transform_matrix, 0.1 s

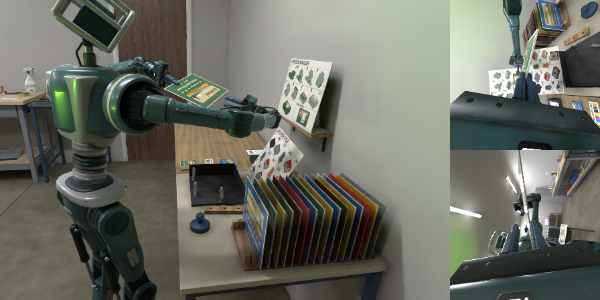R 506 -202 433, -29 92 25, 16 31 -94, 24. L 400 6 493, 17 -92 -35, 7 37 -93, 2. Base. Camera -432 -952 651, 73 59 -34, 64 -77 4
right matrix: 0.945 0.159 -0.287 0.506 0.229 0.307 0.924 -0.202 0.234 -0.938 0.254 0.433; gripper: 0.024
left matrix: -0.983 0.067 0.169 0.400 -0.134 0.367 -0.921 0.006 -0.124 -0.928 -0.352 0.493; gripper: 0.002
base: 0.000 0.000 0.000

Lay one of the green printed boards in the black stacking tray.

right matrix: 0.945 0.158 -0.287 0.506 0.229 0.307 0.924 -0.203 0.235 -0.938 0.254 0.433
left matrix: -0.983 0.070 0.170 0.400 -0.133 0.364 -0.922 0.005 -0.126 -0.929 -0.348 0.493; gripper: 0.000
